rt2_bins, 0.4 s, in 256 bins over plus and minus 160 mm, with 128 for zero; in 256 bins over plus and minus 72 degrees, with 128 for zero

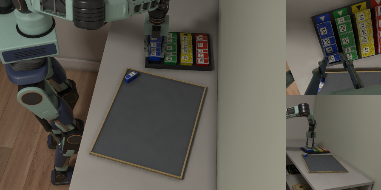R 484 -115 57, 0 0 -100, 95 -31 0, 49. Base. Camera 113 -1249 1288, 17 59 -79, 97 -25 2

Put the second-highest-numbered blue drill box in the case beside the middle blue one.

0 128 128 120 128 127 128 175 128 128 128
